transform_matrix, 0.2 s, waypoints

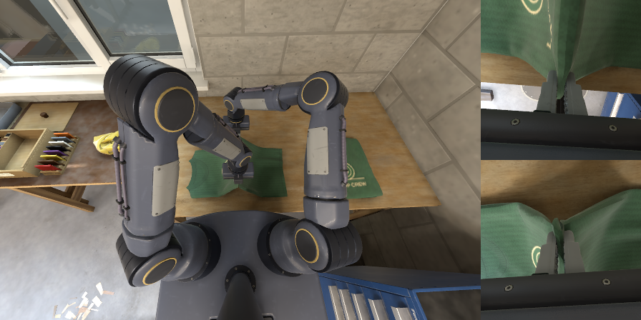R 538 -6 911, 0 0 -100, 0 -100 0, 7. L 314 -6 911, 0 0 -100, 0 -100 0, 8. Base. Head -2 61. Camera 39 -3 1583, 48 -2 -88, -4 -100 0
right matrix: 1.000 -0.004 -0.003 0.538 -0.004 -1.000 0.004 -0.006 -0.003 -0.004 -1.000 0.911; gripper: 0.007
left matrix: 1.000 0.000 0.003 0.314 0.000 -1.000 0.002 -0.006 0.003 -0.002 -1.000 0.911; gripper: 0.008
base: 0.000 0.000 0.000
head: -0.042 1.064

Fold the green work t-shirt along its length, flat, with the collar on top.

right matrix: 1.000 -0.003 -0.003 0.538 -0.003 -1.000 0.004 -0.005 -0.003 -0.004 -1.000 0.926; gripper: 0.005
left matrix: 1.000 0.000 0.002 0.313 0.000 -1.000 0.002 -0.007 0.002 -0.002 -1.000 0.925; gripper: 0.006
head: -0.044 1.063
